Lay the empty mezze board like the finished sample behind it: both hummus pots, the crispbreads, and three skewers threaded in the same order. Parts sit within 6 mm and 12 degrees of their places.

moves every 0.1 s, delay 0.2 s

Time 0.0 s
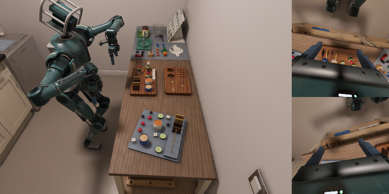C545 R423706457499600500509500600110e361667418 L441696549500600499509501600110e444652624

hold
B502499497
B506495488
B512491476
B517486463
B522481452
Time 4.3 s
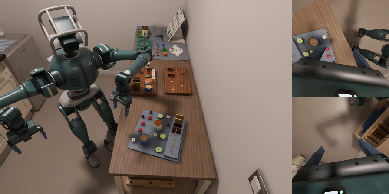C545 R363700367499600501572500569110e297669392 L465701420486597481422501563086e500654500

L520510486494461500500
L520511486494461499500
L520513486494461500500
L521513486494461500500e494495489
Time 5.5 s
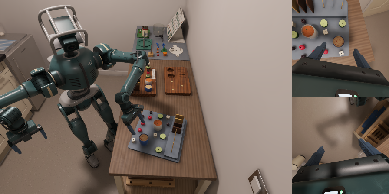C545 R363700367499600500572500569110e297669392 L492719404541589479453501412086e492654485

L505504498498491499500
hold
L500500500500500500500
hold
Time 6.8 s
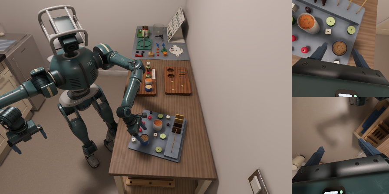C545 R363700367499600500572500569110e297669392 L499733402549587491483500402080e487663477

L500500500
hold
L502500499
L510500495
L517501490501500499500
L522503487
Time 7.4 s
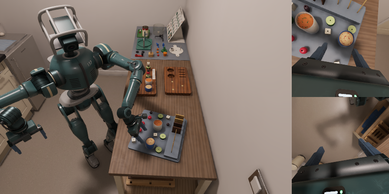C545 R363700367499600500572500569110e297669392 L499734402549587491483500402080e487664477

L521506487500500500497
L514511491
L505517497500500500497
L500518499500500500497
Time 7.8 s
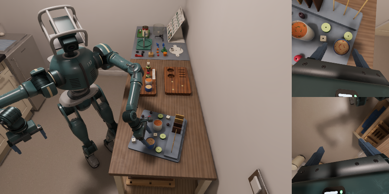C545 R363700367499600500572500569110e297669392 L508735397550586492483501401079e485668474

L500516500
L500509500499500499497
hold
L500500500500500500497
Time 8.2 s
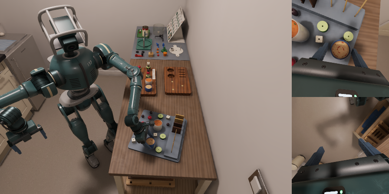C545 R363700367499600500572500569110e297669392 L509742396549587492483501401074e483673472

hold
L500500500500500500497
hold
L500500500500500500497
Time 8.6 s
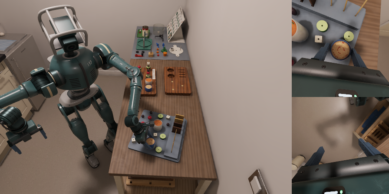C545 R363700367499600500572500569110e297669392 L509743396550586492483501401068e483673472

hold
L500500500500500500497
hold
L500500500500500500497
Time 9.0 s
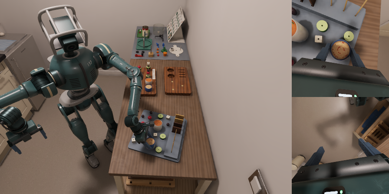C545 R363700367499600500572500569110e297669392 L509743396550586492483500401062e483673472

hold
L500500500500500500497
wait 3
L500500500500500500497
hold
hold
L500490502
L501479506
L505470518e515473517
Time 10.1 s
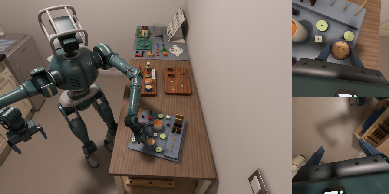C545 R363700367499600500572500569110e297669392 L509743396550586492483500401057e484673472

L509468532
L512470542500499500500
L512475547
L513481549501499500500
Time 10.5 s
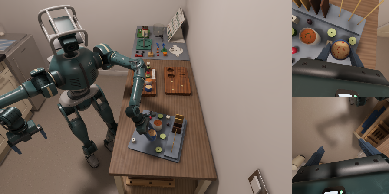C545 R363700367499600501572500569110e297669392 L511730406550586492483500401057e490663480

L514485551
L514490552500499500500
L514493553500498500500
L514497553
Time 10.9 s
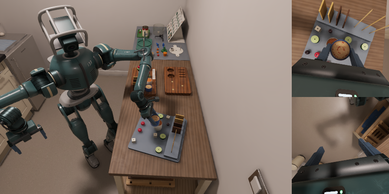C545 R363700367499600501572500569110e297669392 L516723424550586492484501401057e500655500

L514499553e508499552
L513500553501499500500e504500552
L513499552500498500500e501504553
L514500552e498509555
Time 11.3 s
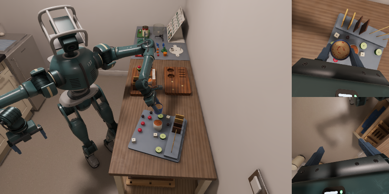C545 R363700367499600501572500569110e297669392 L523722450550586493485500401057e505653522

L514500552e494512554
L513500552501499501500e491520555
L513499551e486524555
L514500552500498500500
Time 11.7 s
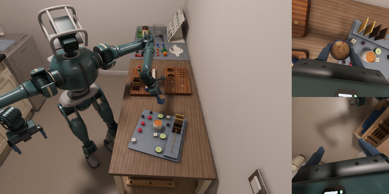C545 R363700367499600501572500569110e297669392 L529722473550586493487500401057e505657546

L513500551
L514499552
L514499552501499500500
L514499552501498500500
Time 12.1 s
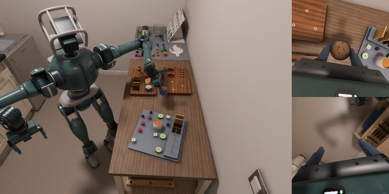C545 R363700367499600501572500569110e297669392 L535722495550587494489500401057e497668570

L513500551
L513500551500499499500
L514500552
L514499552500499500500e470521517
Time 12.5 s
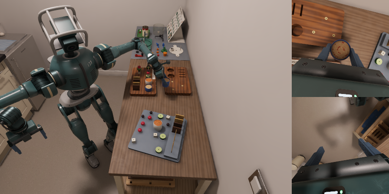C545 R363700367499600501572500569110e297669392 L541722518550587496490500400057e483680586

L514499552500498500500e473522512
L514500551
L514500552
L513502551501499500500
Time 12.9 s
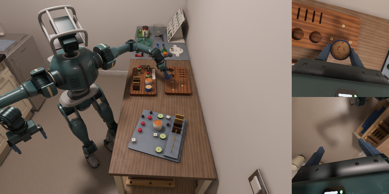C545 R363700367499600501572500569110e297669392 L547722541550586496492500400057e469690595

L513505551e486508504
L514508551500499500500e487509503
L514510549500499499500e491506502
L513513548500498499500e494504501
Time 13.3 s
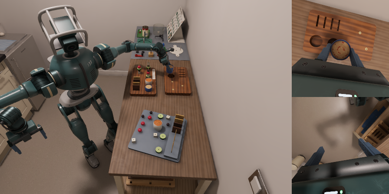C545 R363700367499600501572500569110e297669392 L553723564550587497493500400057e461694598

L512515544e497504500
L509517533
L505518521
L502515510
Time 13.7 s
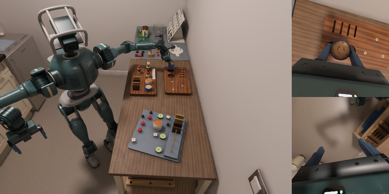C545 R363700367499600500572500569110e297669392 L558729582550586498495500400057e458696598

L500510503
L500504499
hold
L500499499
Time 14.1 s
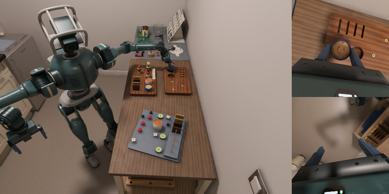C545 R363700367499600500572500569110e297669392 L559736588550586498495500400057e457697598

hold
L500500500
L499504503
L498508505
L498508504
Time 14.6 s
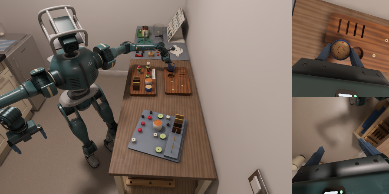C545 R363700367499600500572500569110e297669392 L559736588551586498495500400057e457697598

L499506502
L500505500
L500505500
Le501505498
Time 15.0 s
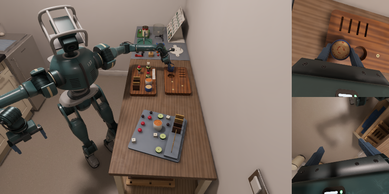C545 R363700367499600500572500569110e297669392 L559739589551586498495500400057e456697599

hold
hold
hold
L500505500
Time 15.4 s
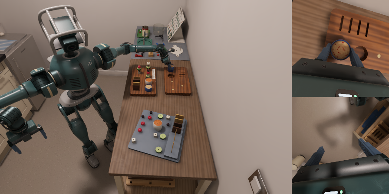C545 R363700367499600500572500569110e297669392 L559741589550586498495500400057e456699598

L500510500
L500510500
L500507500
L500503500
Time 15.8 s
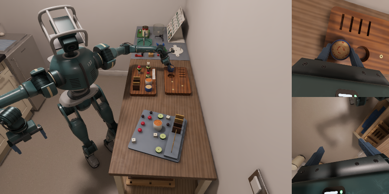C545 R363700367499600500572500569110e297669392 L559743589550586498495500400057e456699598

hold
hold
L500500500500500500515
hold
hold
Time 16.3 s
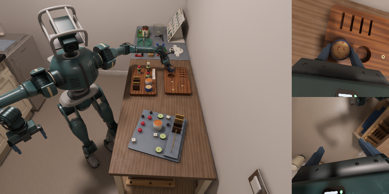C545 R363700367499600500572500569110e297669392 L559745589551586498495500400057e456699598

hold
L500495500
L500485500
L499477498
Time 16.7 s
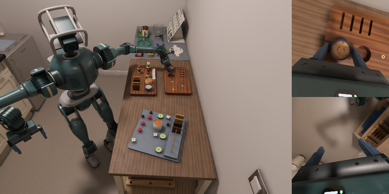C545 R363700367499600500572500569110e297669392 L559745589551586498495500400072e456699598

L499472496e502495501
L497473488e503497500
L494478473e502498500
L491483461500501500500e503496500
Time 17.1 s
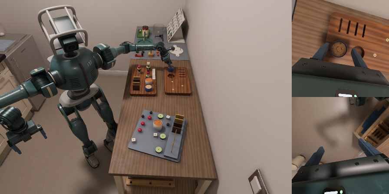C545 R363700367499600500572500569110e297669392 L558734588551586498495500400072e457697599

L489486454e506496499
L488488450500501501508e509496498
L488491449500502501500e511496497
L488493449e514493496
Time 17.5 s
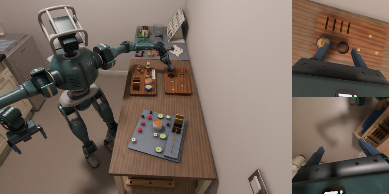C545 R363700367499600500572500569110e297669392 L554727571551586498495500400072e458696599

L487496449500501500500e516491495
L488498448500501500500e520490493
L488500449500501500500e523488491
L488501448500502500500e526487488
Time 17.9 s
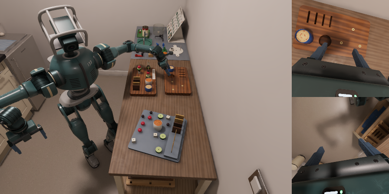C545 R363700367499600500572500569110e297669392 L549724548551586497493501400080e464693597

L488502449
L488502448
L487503448499501501500
L488502449499502501500
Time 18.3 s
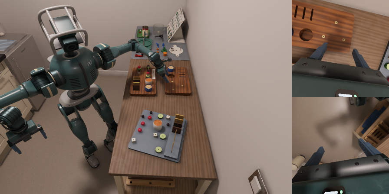C545 R363700367499600500572500569110e297669392 L544725526551586496491501400080e475687592

L488503449
L488503448500501500500
L488502448500501500500
L487502448500502500500
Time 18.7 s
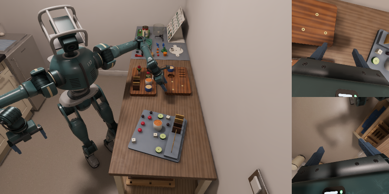C545 R363700367499600500572500569110e297669392 L539726503550586495489501401080e490675580

L488502449
L488502449499501500500
L488502449499501500500
L488502449500502500500
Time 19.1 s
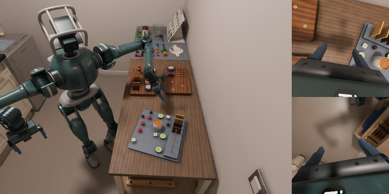C545 R363700367499600500572500569110e297669392 L533727480550586494487501401080e502664559

L488502449
L488502449e503493447
L488502449499502500500e499495448
L488503449e496499450
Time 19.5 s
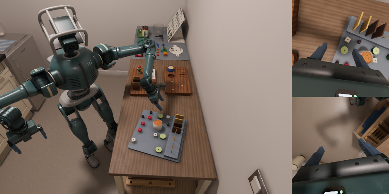C545 R363700367499600500572500569110e297669392 L528728457550586494486501401080e507660536

L488505450500502500500
L491509459
L494512474
L497511488
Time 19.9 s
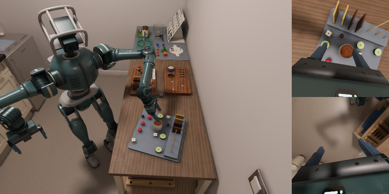C545 R363700367499600500572500569110e297669392 L523730436550586493483501401080e505659513

hold
L501501500
hold
hold
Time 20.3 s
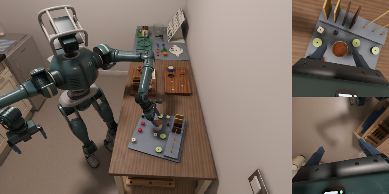C545 R363700367499600500572500569110e297669392 L521734431550586492483501401080e504662505

hold
hold
L500500501
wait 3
L501506499
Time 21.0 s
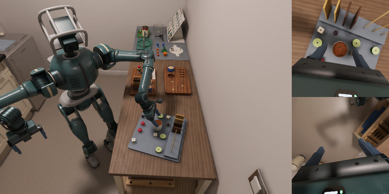C545 R363700367499600500572500569110e297669392 L521734431550586492483501401080e504662506

L501512499499500500497
L501516499
L500515499500500500497
L500514499
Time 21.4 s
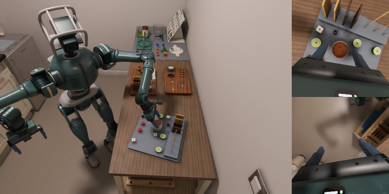C545 R363700367499600501572500569110e297669392 L522737431550586492483500401077e504663505

L499513500500500500497
L500508500
L500502500500500500496
hold
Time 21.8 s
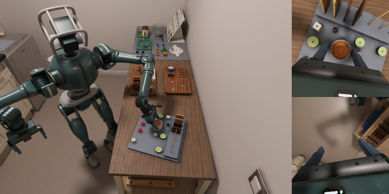C545 R363700367499600500572500569110e297669392 L522743431550586492483500401072e504667504

L500500500500500500497
L500500500
L500500500500500500497
hold
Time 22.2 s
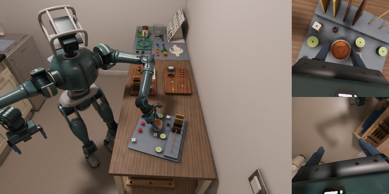C545 R363700367499600500572500569110e297669392 L522743430550586492483500401065e504667504

L500500500500500500497
hold
L500500500500500500497
hold
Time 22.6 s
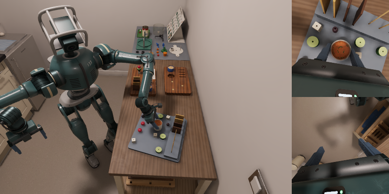C545 R363700367499600500572500569110e297669392 L522743430550586492483500401059e504667504

L500500500500500500497
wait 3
L500490502
L501479505e501486508
L505473516
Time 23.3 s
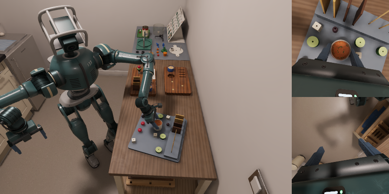C545 R363700367499600500572500569110e297669392 L522743431550586492483500401057e504667504

L508473529500499500500
L511477541
L512482547500499500500
L513488551500498500500
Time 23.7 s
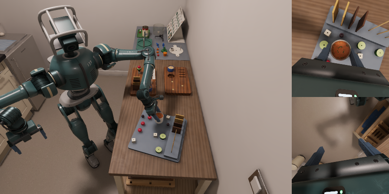C545 R363700367499600501572500569110e297669392 L524733438550586492484500401057e506661512

L514493552e499499553
L514496552e495501553
L513498552500498500500
L513499552
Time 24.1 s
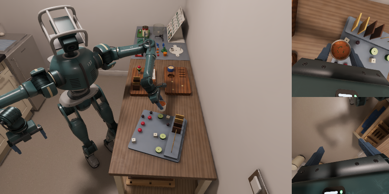C545 R363700367499600501572500569110e297669392 L530727462550586493486500401057e507660535

L514500553501498500500
L514500553
L514500552500498500500
L514499552500498500500
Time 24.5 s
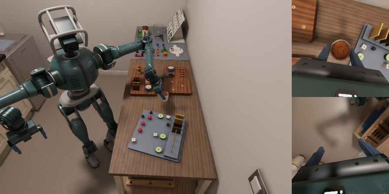C545 R363700367499600501572500569110e297669392 L536727485550586494488500401057e502665559

L514499552
L514499552500498500500
L514500552
L514500552501498500500e468524527
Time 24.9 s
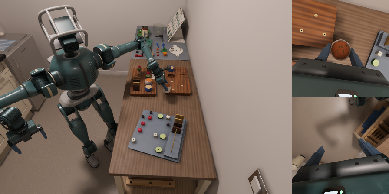C545 R363700367499600501572500569110e297669392 L542727508550587495490500401057e490675579

L514499552e470523521
L514500551500499500500
L514501552500498500500
L514502552
